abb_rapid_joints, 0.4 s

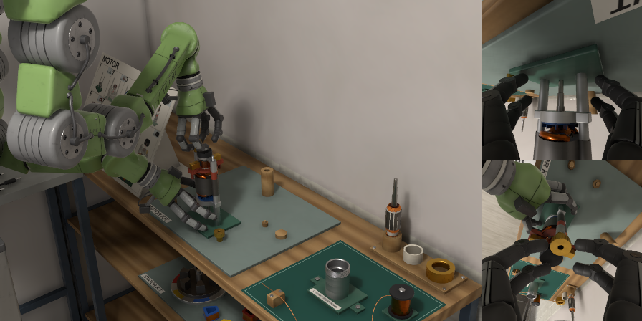R joints -28 -21 78 54 112 146 119, 448 -41 202, 7 -14 -99, 89 46 0, 31, tips 19 -24 131, 18 24 130, -18 23 130, -18 -23 131. L joints -41 -13 -7 108 153 48 96, 430 -50 42, 66 -36 -66, 47 88 0, 93, tips 19 54 147, 18 -55 146, -18 -54 147, -18 54 147. Torso joints 800. Base. Camera -329 -1300 927, 51 73 -46, 81 -59 -5
T_ROB_R: MoveAbsJ [-28.4,-20.6,78.3,54.2,112.1,145.8,118.8], vmax, fine, tool0;
T_ROB_R: g_MoveTo 31.2;
T_ROB_R: Set_thumb [18.9,-23.7,130.9];
T_ROB_R: Set_index [18.4,23.5,130.5];
T_ROB_R: Set_middle [-18.4,22.9,130.4];
T_ROB_R: Set_ring [-18.4,-23.0,130.5];
T_ROB_L: MoveAbsJ [-40.8,-12.6,-7.4,108.4,153.4,48.0,96.5], vmax, fine, tool0;
T_ROB_L: g_MoveTo 93.0;
T_ROB_L: Set_thumb [18.5,54.0,146.7];
T_ROB_L: Set_index [18.4,-54.9,146.5];
T_ROB_L: Set_middle [-18.4,-53.7,146.6];
T_ROB_L: Set_ring [-18.4,53.9,146.8];
Set_torso [800.2];
Set_base [0.0,0.0,0.0];

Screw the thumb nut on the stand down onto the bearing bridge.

T_ROB_R: MoveAbsJ [-27.2,-26.0,82.7,54.0,127.5,130.2,77.7], vmax, fine, tool0;
T_ROB_R: Set_thumb [18.9,-24.3,131.4];
T_ROB_R: Set_index [18.4,23.3,130.3];
T_ROB_R: Set_middle [-18.4,22.8,130.5];
T_ROB_R: Set_ring [-18.4,-22.9,130.4];
T_ROB_L: MoveAbsJ [-41.1,-11.8,-8.4,106.2,152.2,46.8,98.0], vmax, fine, tool0;
T_ROB_L: g_MoveTo 98.9;
T_ROB_L: Set_thumb [20.3,54.5,147.3];
T_ROB_L: Set_index [18.4,-60.0,146.5];
T_ROB_L: Set_middle [-18.4,-54.3,146.5];
T_ROB_L: Set_ring [-18.4,54.2,146.8];
Set_torso [802.1];
Set_base [-0.2,0.0,0.0];
